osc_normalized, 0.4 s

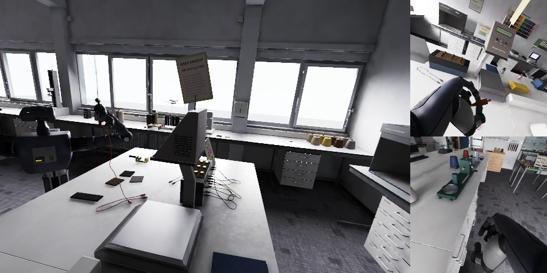R 458 -360 222, 30 37 -88, 64 -76 -10, 7, tips 18 31 106, 18 63 108, 7 43 74, -10 40 66, -21 39 59. L 395 373 484, 73 -40 -55, -42 -90 10, 1, tips 17 -34 107, 20 -56 108, 7 -45 62, -10 -43 56, -22 -42 51. Base. Camera 1700 332 761, -81 53 -25, 53 84 7

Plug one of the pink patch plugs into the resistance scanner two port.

[0.000, 0.000, 0.000, 0.000, 0.000, 0.000, 0.86, 0.000, 0.000, 0.000, 0.000, 0.000, 0.000, 0.000, 0.000, 0.000, 0.000, 0.000, 0.000, 0.000, 0.000, 0.000, -0.029, -0.002, 0.364, -0.097, -0.199, 0.012, 1.00, 0.004, 0.017, 0.004, -0.004, -0.012, 0.005, 0.000, 0.000, 0.000, 0.000, 0.000, 0.000, 0.000, 0.000, 0.000, 0.000, 0.000, 0.000]
